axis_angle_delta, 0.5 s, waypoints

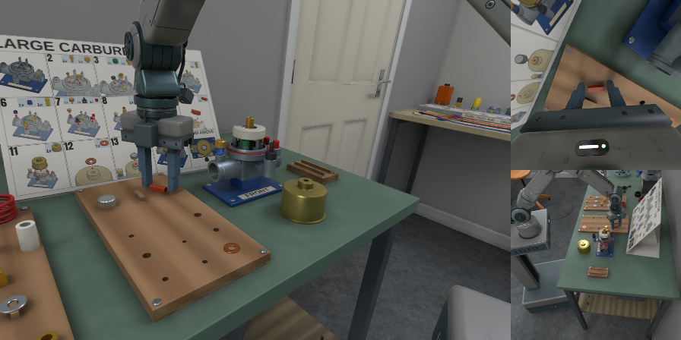R 626 -105 17, 0 0 -100, -96 -29 0, 41. Camera 236 237 243, 46 -81 -36, -85 -52 7

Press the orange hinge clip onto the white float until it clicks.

position: 0.0 -0.1 0.9; rotation: -0.03 -0.01 -1.00 0.2; gripper: 0.1
